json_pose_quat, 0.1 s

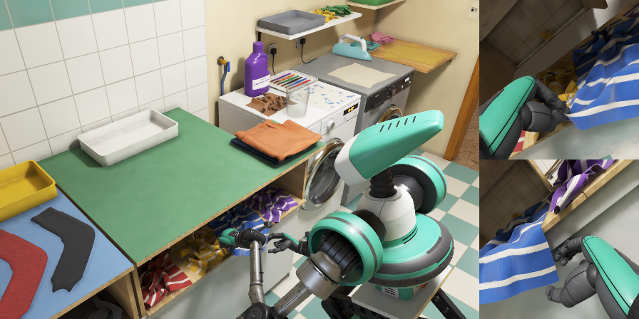R 568 -50 488, 51 83 -24, 85 -52 1, 44, tips 15 17 124, 24 76 126, 7 76 126, -9 40 66, -21 39 60. L 577 177 633, 21 -1 -98, -98 -1 -21, 0, tips 14 -43 124, 25 -49 125, 6 -49 125, -10 -43 56, -22 -42 51. Base. Camera -240 928 1791, 59 -58 -55, -70 -72 0
{"right": {"position": [0.568, -0.050, 0.488], "rotation": [0.297, -0.686, -0.387, -0.539], "gripper": 0.044, "thumb": [0.015, 0.017, 0.124], "index": [0.024, 0.076, 0.126], "middle": [0.007, 0.076, 0.126], "ring": [-0.009, 0.040, 0.066], "little": [-0.021, 0.039, 0.060]}, "left": {"position": [0.577, 0.177, 0.633], "rotation": [0.069, -0.708, 0.699, -0.077], "gripper": 0.000, "thumb": [0.014, -0.043, 0.124], "index": [0.025, -0.049, 0.125], "middle": [0.006, -0.049, 0.125], "ring": [-0.010, -0.043, 0.056], "little": [-0.022, -0.042, 0.051]}, "base": [0.000, 0.000, 0.000]}

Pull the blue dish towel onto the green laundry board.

{"right": {"position": [0.568, -0.044, 0.489], "rotation": [0.299, -0.687, -0.386, -0.539], "index": [0.024, 0.077, 0.125]}, "left": {"rotation": [0.069, -0.707, 0.699, -0.077], "thumb": [0.022, -0.085, 0.096], "index": [0.016, -0.027, 0.113], "middle": [0.004, -0.029, 0.112], "ring": [-0.010, -0.043, 0.055], "little": [-0.021, -0.041, 0.052]}}
